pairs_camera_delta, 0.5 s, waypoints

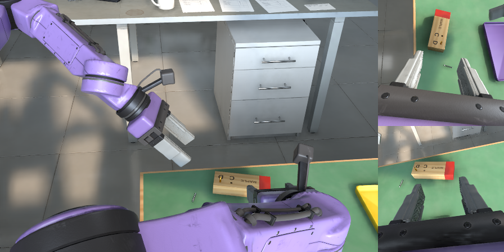R 148 122 730, -7 -5 100, 100 -5 7, 60. L -10 44 815, 70 62 35, -11 58 -80, 60. Camera 1403, 1 -81 -59

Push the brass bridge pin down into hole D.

done
